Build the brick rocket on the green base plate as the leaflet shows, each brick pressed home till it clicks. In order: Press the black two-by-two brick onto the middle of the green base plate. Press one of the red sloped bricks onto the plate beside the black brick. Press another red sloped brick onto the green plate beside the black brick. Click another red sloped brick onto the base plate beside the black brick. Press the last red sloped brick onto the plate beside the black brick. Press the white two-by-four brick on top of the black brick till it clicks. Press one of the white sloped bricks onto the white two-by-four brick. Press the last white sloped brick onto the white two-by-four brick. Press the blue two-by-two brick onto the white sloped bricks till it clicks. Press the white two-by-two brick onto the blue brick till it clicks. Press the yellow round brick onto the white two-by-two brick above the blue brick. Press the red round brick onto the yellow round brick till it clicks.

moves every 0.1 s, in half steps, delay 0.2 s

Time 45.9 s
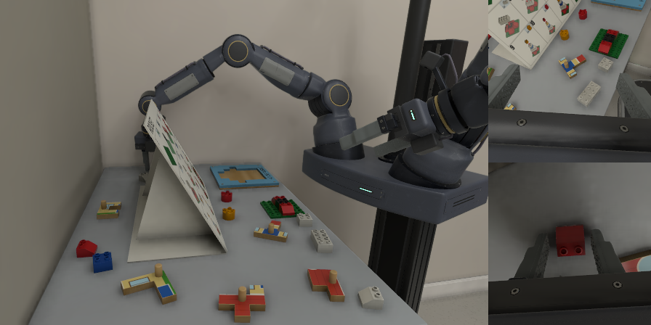C516 R433588521500598518600500500047e499488516 L559532395437553556575524562110e637448403

R501498503500502500460
R502498501500502500460
R502498501500500500460
hold
R502498501500500500466
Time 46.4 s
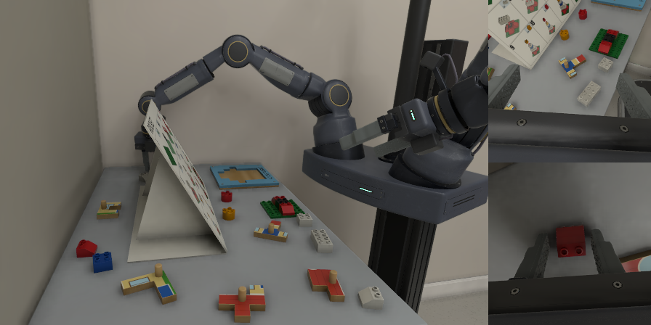C516 R433588522500598518600500499047e499488516 L559532395437553556575524562110e637448403

hold
R502492501
R502482501
R501474503
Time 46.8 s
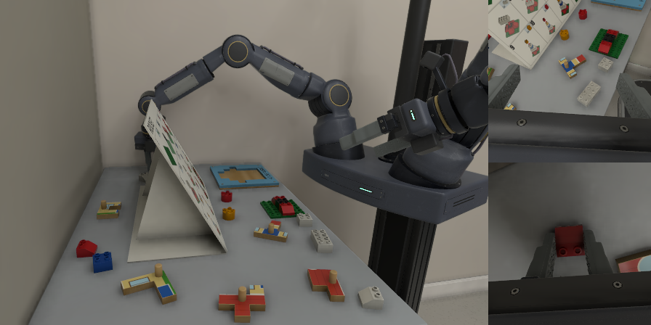C516 R433587522500598518600500499031e499488516 L559532395437553556575524562110e637448403

R499470506
R498474523499498502500
R496484547500494500500
R505480562500488500500
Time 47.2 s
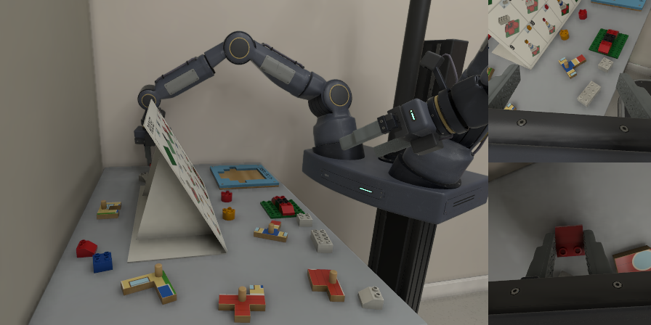C516 R433582524500598518600500500031e501485518 L559532395437553556575524562110e637448403

R523466565500480500500
R545450547500474500500
R560444518498468499500
R570442492498464499500
